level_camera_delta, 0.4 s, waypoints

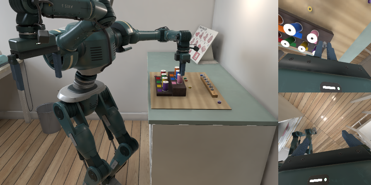R -284 229 621, 0 100 0, -59 0 -81, 110. L 244 428 1253, 1 100 0, 15 0 -99, 16. Base. Camera 568, 0 40 92, 100 0 0

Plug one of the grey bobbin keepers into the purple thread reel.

L425511509500500501495 B500500500
